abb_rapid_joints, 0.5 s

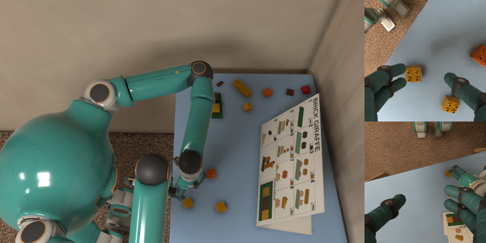R joints 128 52 -47 109 121 -116 7, 365 -75 353, 0 0 -100, 0 100 0, 55, tips 0 -37 145, 12 35 146, -12 35 146. L joints 113 56 -82 120 -88 81 136, 409 81 74, -1 1 -100, 69 73 0, 55, tips 0 36 145, 12 -35 146, -12 -35 146. Torso joints 384. Base. Camera 499 -334 1253, -13 50 -86, 97 22 -2
T_ROB_R: MoveAbsJ [128.2,52.2,-47.2,108.6,120.9,-115.8,6.9], vmax, fine, tool0;
T_ROB_R: g_MoveTo 55.4;
T_ROB_R: Set_thumb [0.0,-37.2,145.0];
T_ROB_R: Set_index [11.5,35.3,146.1];
T_ROB_R: Set_middle [-11.5,35.3,146.1];
T_ROB_L: MoveAbsJ [112.5,55.8,-82.0,120.5,-88.0,81.5,135.8], vmax, fine, tool0;
T_ROB_L: g_MoveTo 54.5;
T_ROB_L: Set_thumb [0.0,36.3,145.0];
T_ROB_L: Set_index [11.5,-35.3,146.0];
T_ROB_L: Set_middle [-11.5,-35.4,146.3];
Set_torso [383.7];
Set_base [0.0,0.0,0.0];

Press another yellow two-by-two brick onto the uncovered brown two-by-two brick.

T_ROB_R: MoveAbsJ [128.3,52.3,-47.1,108.6,121.0,-115.8,6.9], vmax, fine, tool0;
T_ROB_R: g_MoveTo 55.8;
T_ROB_R: Set_thumb [0.0,-37.7,145.2];
T_ROB_R: Set_index [11.5,35.7,146.2];
T_ROB_R: Set_middle [-11.5,35.7,146.2];
T_ROB_L: MoveAbsJ [112.6,49.5,-82.6,117.4,-89.5,81.0,144.5], vmax, fine, tool0;
T_ROB_L: g_MoveTo 54.6;
T_ROB_L: Set_thumb [0.0,36.6,145.0];
T_ROB_L: Set_index [11.5,-35.6,146.1];
T_ROB_L: Set_middle [-11.5,-35.6,146.3];
Set_base [0.0,-0.1,0.0];
